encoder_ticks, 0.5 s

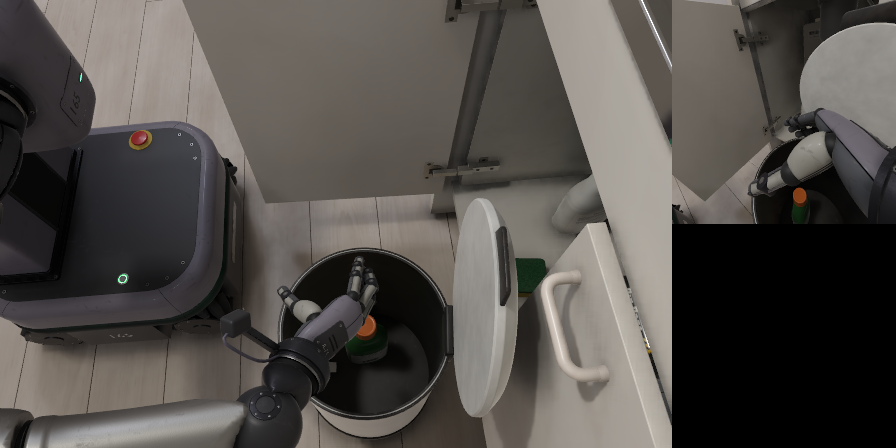R joints 121 90 44 96 -24 -54 -21, 436 -266 476, -21 80 -56, 97 26 0, 81, tips 13 -10 103, 18 89 104, 3 90 106, -11 90 102. Torso joints 275. Camera 484 -494 1081, -4 45 -89, 100 -6 -8
3424,3073,2552,3139,1770,1435,1807,81,13,-10,103,18,89,104,3,90,106,-11,90,102,275

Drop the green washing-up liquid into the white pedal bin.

3426,3073,2554,3140,1770,1431,1810,81,13,-11,104,18,89,104,3,90,105,-10,90,102,275
